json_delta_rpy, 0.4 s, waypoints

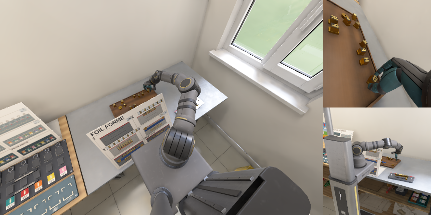R 593 -151 29, 0 0 -100, 85 53 0, 13, tips 12 22 105, 13 57 106, 5 37 62. Base. Head -34 58. Camera -3 119 767, 44 -30 -84, -57 -82 0

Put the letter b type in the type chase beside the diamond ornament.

{"arm": {"position": {"x": 0.0, "y": -0.1, "z": -0.5}, "rotation": {"roll": -0.1, "pitch": -0.1, "yaw": 0.0}, "grip": 0.05, "thumb": {"thumb_x": 0.0, "thumb_y": 6.0, "thumb_z": 0.0}, "index": {"index_x": 0.0, "index_y": -7.0, "index_z": 0.0}, "middle": {"middle_x": -0.4, "middle_y": 0.2, "middle_z": -0.3}}}
